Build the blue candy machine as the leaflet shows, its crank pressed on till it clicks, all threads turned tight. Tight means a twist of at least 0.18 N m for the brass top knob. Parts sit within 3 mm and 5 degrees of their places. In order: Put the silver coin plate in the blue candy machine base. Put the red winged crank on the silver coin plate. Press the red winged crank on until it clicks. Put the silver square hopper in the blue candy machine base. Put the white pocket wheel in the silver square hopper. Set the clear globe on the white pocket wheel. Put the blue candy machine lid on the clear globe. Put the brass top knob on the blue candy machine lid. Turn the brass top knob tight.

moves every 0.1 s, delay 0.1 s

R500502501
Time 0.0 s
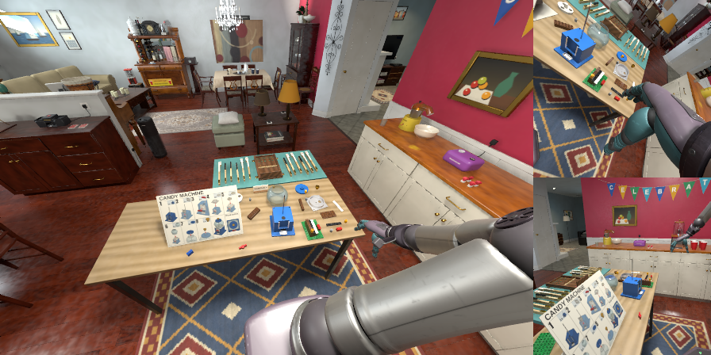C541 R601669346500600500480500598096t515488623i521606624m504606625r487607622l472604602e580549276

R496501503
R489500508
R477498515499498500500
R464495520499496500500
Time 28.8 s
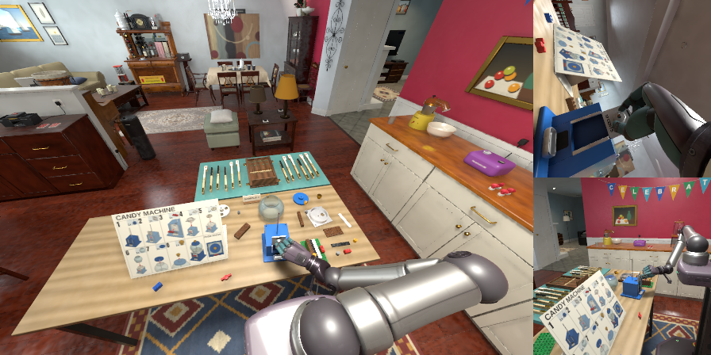C541 R514679347454541579425435490010t516530624i515564626m507545563r490543556l478542551e615610291

R500502502
R500504502
R500505501
R499507501
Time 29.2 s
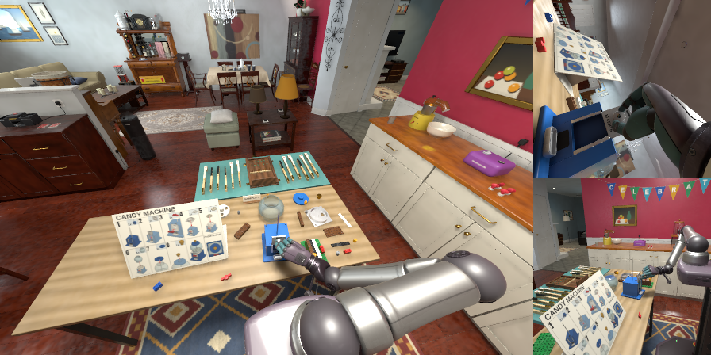C541 R514679348454541579425435490010t517530624i515564626m507545563r490543556l478542551e615610292

R499508501
R500508500
R500507500
hold
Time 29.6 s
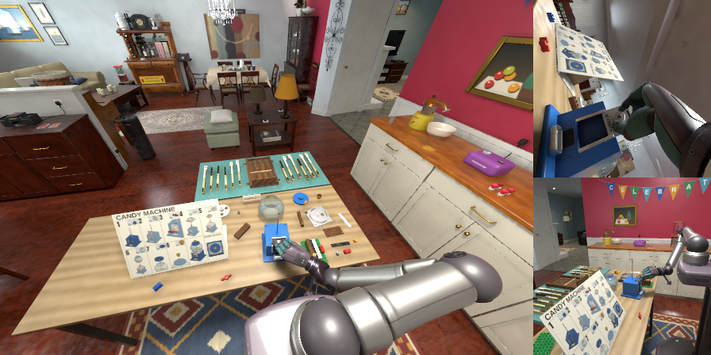C541 R514681348454541579425435490010t517530624i515564626m507545563r490543556l478542551e615612292

hold
hold
R499507501
R499513501t500519493
R499521501e501518501
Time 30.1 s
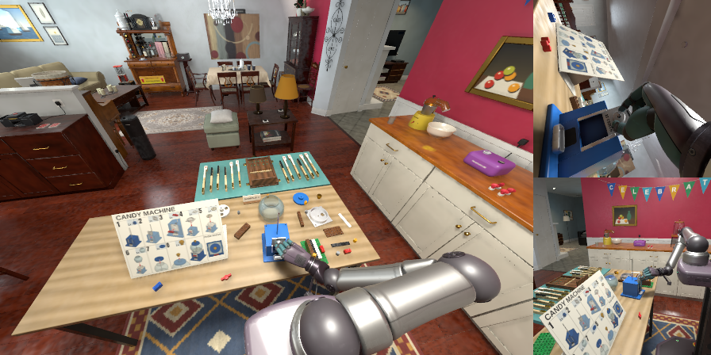C541 R514682348454541579425435490010t517530624i515564626m507545563r490543556l478542551e615613293

R500525501e500520503
R500525501e500521504
R500523501
R499519501
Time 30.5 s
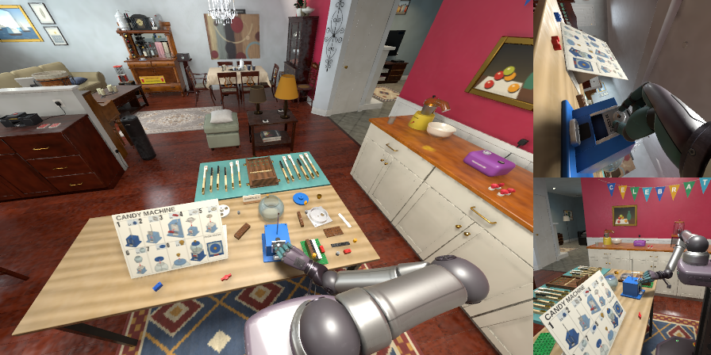C541 R514689348454541579425435490010t516530624i515564626m507545563r490543556l478542551e615620294

R499515501
R499510501
Rt499514496i503483495
Rt500505499i501494499
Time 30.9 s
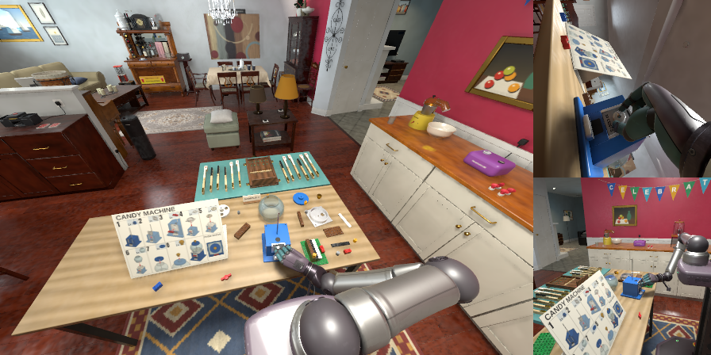C541 R514694348454541579425435490010t516530624i515564626m507545563r490543556l478542551e615624295

Rt500499500i500501500
Rt501496500i500503500
Rt500496500i500503499
Rt500496500
Ri500502500
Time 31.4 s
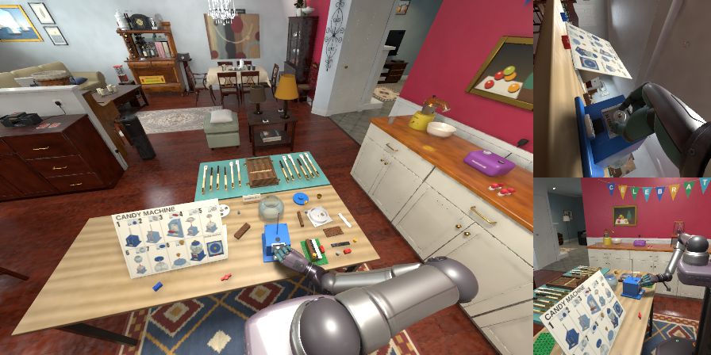C541 R514694348454541579425435490014t517528624i515567626m507545563r490543556l478542551e615625295

R500501501t499497500
Rt499497500
Rt499497501
hold
Rt498497501
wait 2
R503498494t498496500
R507494487
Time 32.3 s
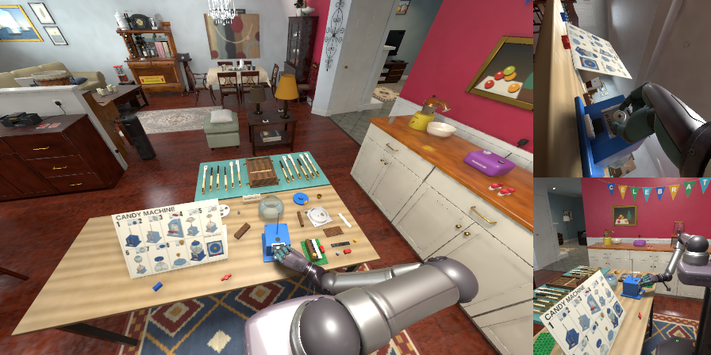C541 R514694348454541579425435490016t517526624i515569626m507545563r490543556l478542551e615624295

R511486479499498499500t499498500i500501500m500500501r500499501l500500501
R512480475499495499500t500495500i500507500m500499504r500498503l500499503
R504473480497490497500t500488501i500515500m500499506r500499503e494448500
R492469489496487496500i500513500m500500506r500498506l501498505e488443511
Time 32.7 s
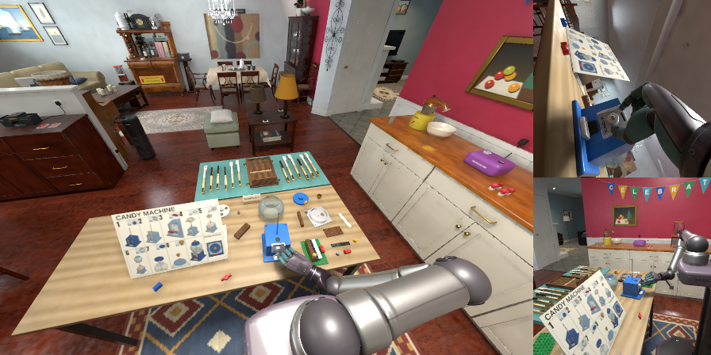C541 R517690342453542578425435489021t515522624i515571626m507545564r490542557l478542552e616617292

R472467499495484493500m500500506r500499505l501499503
R455467506494483490500m500499505r500500504l500500503
R439473507494483487500m500499504r500500502l500500502
R429480505494483485500r500500502e463464548
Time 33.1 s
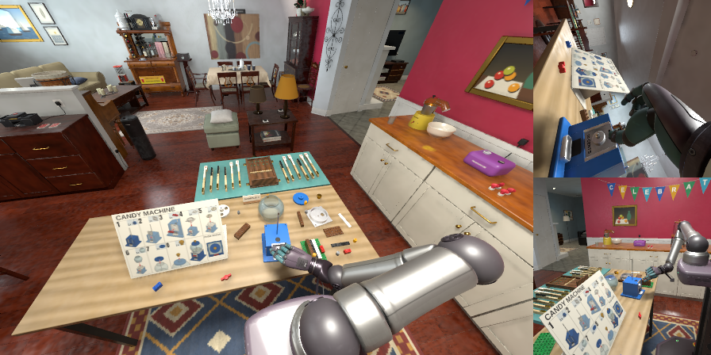C541 R510680340444549567423440480038t515511625i515583626m507544572r490541563l478540556e610599299

R423490499495485485500r500500502l501500501
R422498494495486484500r500500502l501500501
R425505488496489484500
R429510482497490484500e446501559
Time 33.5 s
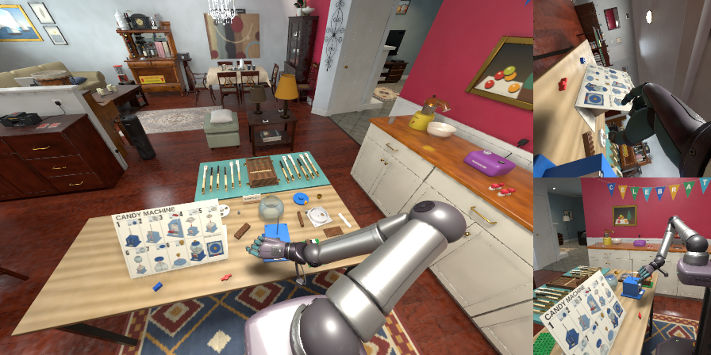C541 R486675341443563553418452469038t515510625i515583626m507543574r490541565l479540558e598592316

R433515477498491485500l500499501e423488562
R435519474499492485500e398472559
R437522473500493485500
R438524470501494485500
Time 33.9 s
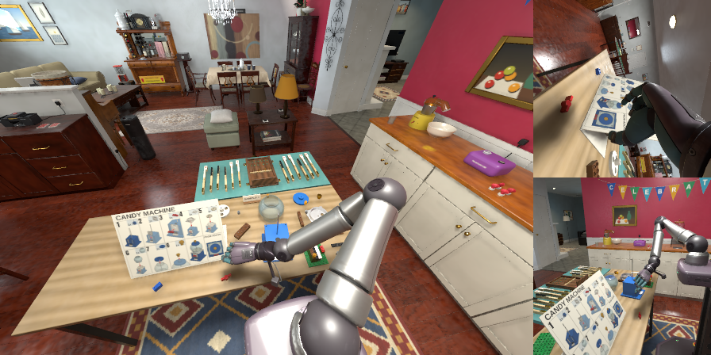C541 R463680334450575544414467460038t515510625i515583626m507543574r490541566l479539559e575590337

R439526467501495485500
R438529464502496485500
R440530463502497485500
R445529465502497486500e392488474
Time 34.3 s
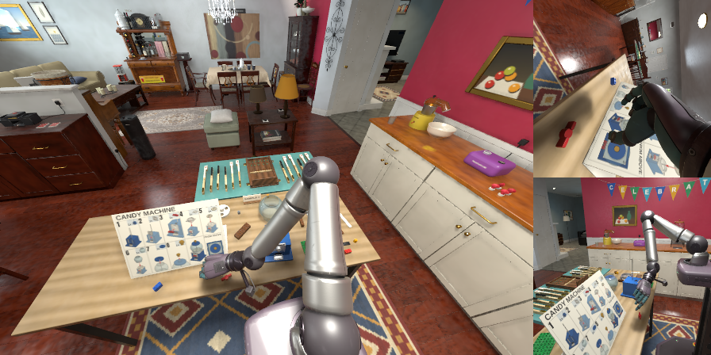C541 R443689323461582542413482455038t515510625i515583626m507543574r490541566l478539560e532581345

R453525469502498487500e413492469
R465518477502499490500
R477512485502499493500
R488506492
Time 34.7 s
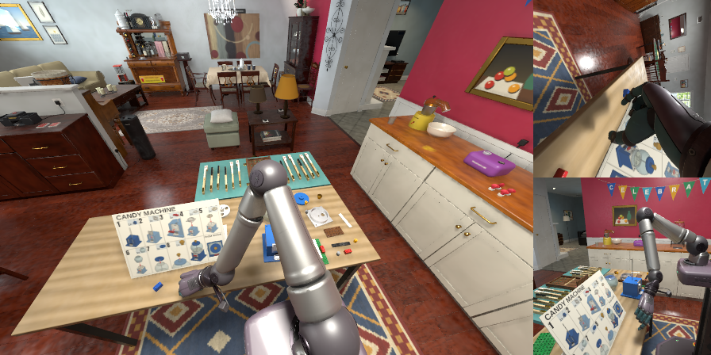C541 R427698313473586543412497452038t515510625i515583626m507543574r490541566l478539560e500579337

hold
hold
hold
hold
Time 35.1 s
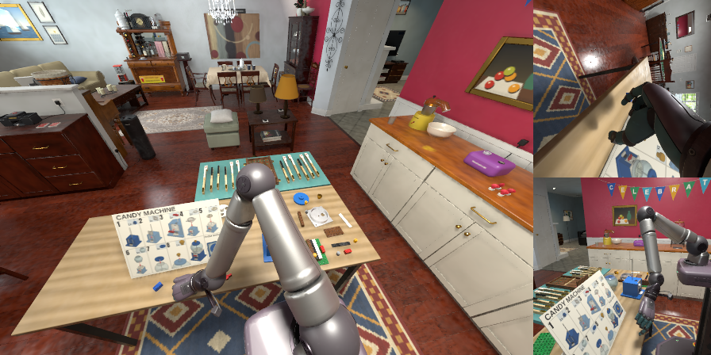C541 R423699312476586544413500451038t515510625i515583626m507543574r490541566l478539560e494578333

hold
R502501500
R503501499
hold
R502500499
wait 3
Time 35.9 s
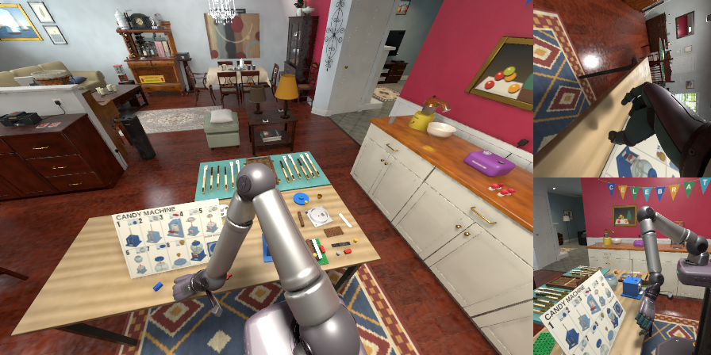C541 R424699311476586544413500451038t515510625i515583626m507543574r490541566l478539560e494578333

B500498500
B500489500
B501474500
B501459500
B502448499
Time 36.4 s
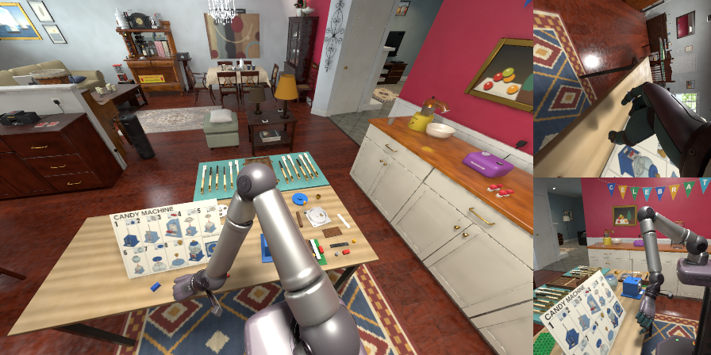C541 R425699312476586544413501451038t515510625i515583626m507543574r490541566l478539560e496578334

B502444499
B502446499
B501455500
B501468500
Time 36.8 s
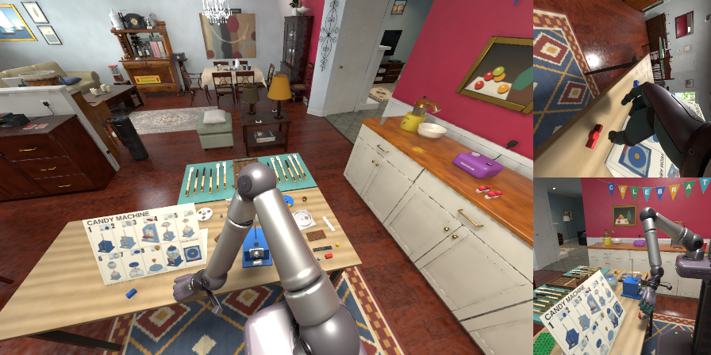C541 R423699311476586544413500452038t515510625i515583626m507543574r490541566l478539560e494578333

B500483500
hold
hold
R500501499
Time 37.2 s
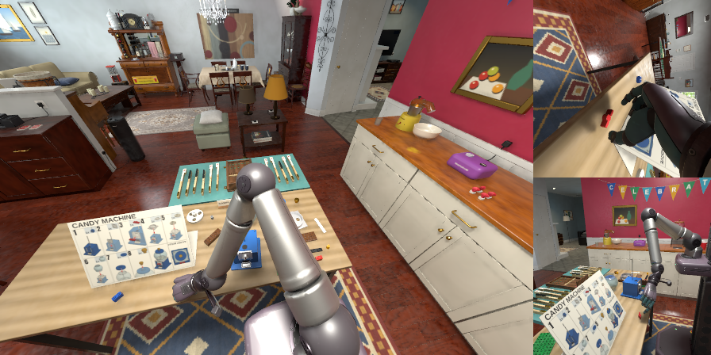C541 R423699311476586544413500451038t515510625i515583626m507543574r490541566l478539560e493578333

hold
hold
hold
hold
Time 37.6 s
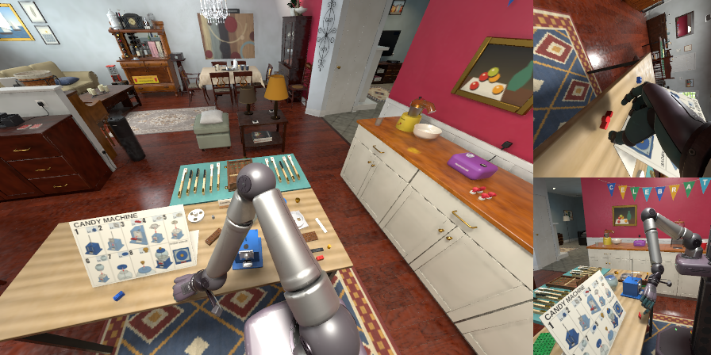C541 R424699312476586544413500451038t515510625i515583626m507543574r490541566l478539560e494578333

hold
hold
Re492489487
Re483482476
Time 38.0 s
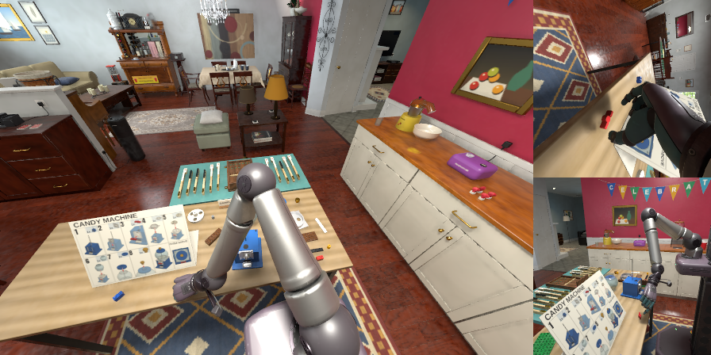C541 R424699311476586544413500451038t515510625i515583626m507543574r490541566l478539560e494578333

Re477478467
R501500499e476478464
Re476480463
Re476482461
